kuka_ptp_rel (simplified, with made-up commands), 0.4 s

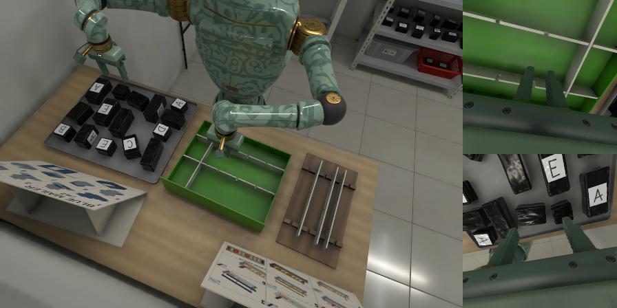R joints 101 76 -70 120 -130 133 -3, 421 -359 181, 0 0 -100, 0 -100 0, 70. L joints 105 29 -96 101 -121 102 37, 509 106 79, 0 0 -100, -5 -100 0, 20. Torso joints 227. Base. Camera 937 265 880, -47 -15 -87, -37 93 4

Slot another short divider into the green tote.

L: PTP_REL {A1 1.81, A2 14.28, A3 -1.91, A4 5.09, A5 0.64, A6 -0.66, A7 -9.00}
